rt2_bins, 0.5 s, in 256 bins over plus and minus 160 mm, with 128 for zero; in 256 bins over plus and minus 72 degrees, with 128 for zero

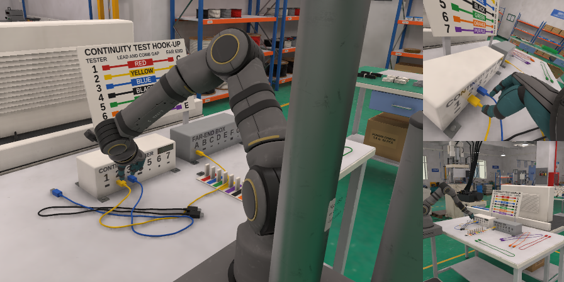R 552 -46 72, 43 2 -90, 9 -100 2, 13, tips 12 22 104, 13 58 106, 6 37 60. Base. Camera -204 449 525, 63 -68 -37, -72 -69 3

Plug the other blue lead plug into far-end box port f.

0 183 195 124 129 128 130 214 128 128 128 128 128 128 128 128 128 128 128 128
